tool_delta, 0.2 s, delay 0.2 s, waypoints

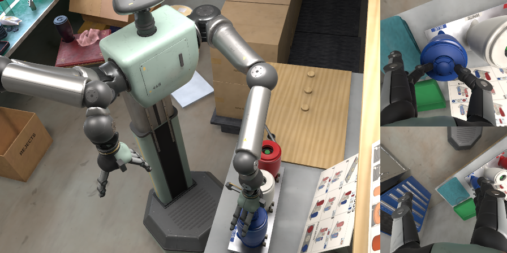R -313 933 607, -1 100 1, 78 0 62, 126, tips 0 -75 145, 23 74 147, 0 74 147, -23 74 147. L 61 1279 646, 0 100 0, 62 0 78, 42, tips 0 31 145, 23 -87 142, 0 -29 146, -23 -83 143. Base. Camera 2300, -10 76 64, 99 12 0

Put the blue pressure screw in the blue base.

R500500500500499500500i500500500m500500500r500500500 L500500499500500500505t500503500i500499499m500497500r500499500 B500500500
